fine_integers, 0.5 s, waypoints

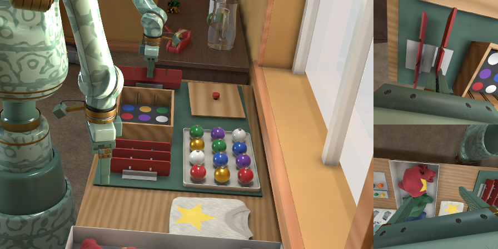R 154 -579 1021, 0 0 -100, 0 100 0, 110. L 467 188 854, -1 0 -100, -28 -96 0, 3. Base. Camera -31 -1631 1768, 29 81 -51, 95 -29 9
15366,-57926,102081,-2,31410,24,11000,46742,18782,85356,31101,-4404,-78,342,0,0,0

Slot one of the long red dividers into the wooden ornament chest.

15361,-57945,102076,-3,31406,20,11000,44326,13473,89145,31337,1974,-136,47,7,-63,1
